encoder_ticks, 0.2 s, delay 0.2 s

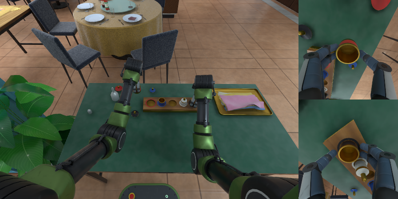R joints 4 20 103 -16 -85 -159, 617 -289 58, 0 0 -100, -88 48 0, 57, tips 0 -37 145, 12 36 146, -12 36 147. L joints -15 36 81 -14 -79 -161, 709 82 87, 1 0 -100, 99 10 1, 46, tips 0 32 145, 12 -32 147, -12 -31 147. Torso joints 528. Base. Head 0 52. Camera 110 -1 727, 61 0 -79, 0 -100 0
2093,2276,3215,1869,1077,235,57,0,-37,145,12,36,146,-12,36,147,1879,2459,2970,1893,1151,212,46,0,32,145,12,-32,147,-12,-31,147,528,0,0,2048,2047,2639

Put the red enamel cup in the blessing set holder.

2093,2276,3215,1869,1078,235,57,0,-38,145,12,37,146,-12,37,147,1800,2398,3079,1879,1097,230,31,0,21,143,12,-22,145,-12,-22,145,528,0,0,2048,2047,2639
